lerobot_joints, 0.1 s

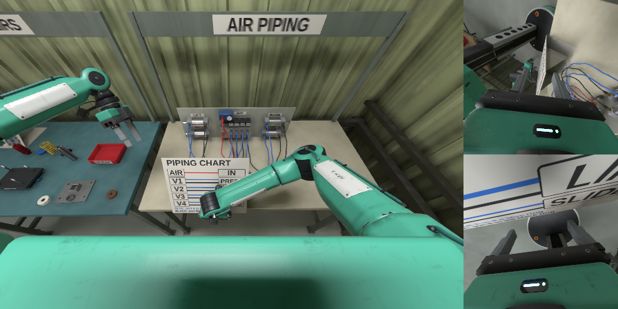R joints 60 4 -115 101 -128 74 -69, 326 75 26, 4 -1 -100, -1 -100 1, 110. L joints 86 63 -89 92 119 -100 126, 513 366 355, -44 -35 -83, 88 -1 -47, 50. Torso joints 861. Base. Head 0 53. Camera 130 3 784, 60 0 -80, 0 -100 0
{"right_j1.pos": 60.4, "right_j2.pos": 4.2, "right_j3.pos": -115.0, "right_j4.pos": 101.1, "right_j5.pos": -128.3, "right_j6.pos": 73.9, "right_j7.pos": -69.3, "right_grip.pos": 100, "left_j1.pos": 85.8, "left_j2.pos": 63.3, "left_j3.pos": -88.7, "left_j4.pos": 92.5, "left_j5.pos": 119.4, "left_j6.pos": -100.2, "left_j7.pos": 126.1, "left_grip.pos": 45, "t1.pos": 861.3, "forward.pos": 0.0, "left.pos": 0.0, "turn_left.pos": 0.0, "pan.pos": 0.1, "tilt.pos": 53.0}

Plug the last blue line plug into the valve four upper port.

{"right_j1.pos": 59.7, "right_j2.pos": 0.4, "right_j3.pos": -114.1, "right_j4.pos": 97.3, "right_j5.pos": -127.3, "right_j6.pos": 74.1, "right_j7.pos": -69.7, "right_grip.pos": 100, "left_j1.pos": 85.8, "left_j2.pos": 63.2, "left_j3.pos": -88.7, "left_j4.pos": 92.5, "left_j5.pos": 119.4, "left_j6.pos": -100.2, "left_j7.pos": 126.2, "left_grip.pos": 45, "t1.pos": 861.3, "forward.pos": -0.1, "left.pos": 0.2, "turn_left.pos": 0.0, "pan.pos": 0.2, "tilt.pos": 53.1}
